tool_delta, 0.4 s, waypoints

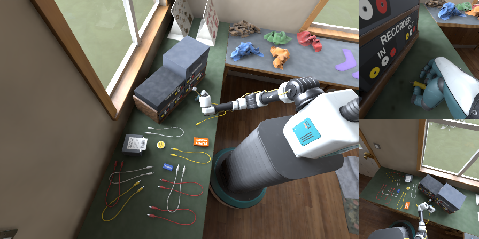R 173 1049 776, -40 87 30, 60 0 80, 12, tips 18 28 106, 17 66 108, 7 43 74, -10 40 66, -21 39 59. Base. Camera 1054, 3 88 48, 100 -3 0

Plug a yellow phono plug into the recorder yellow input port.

R523500447500500500501t500500501i500500500m500500499r500500500l500500500 B499499500
